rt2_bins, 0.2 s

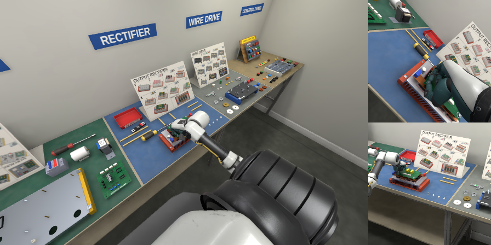R 426 -312 80, 8 1 -100, 96 28 8, 0, tips 18 35 106, 19 56 108, 6 44 66, -10 41 59, -21 40 54. Base. Head -39 48. Camera 51 -55 698, 52 -42 -75, -63 -77 0

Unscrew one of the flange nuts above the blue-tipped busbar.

0 128 130 127 129 128 196 255 128 128 128 128 128 128 128 128 128 128 128 129 128 128 129 128 128 128 128 128
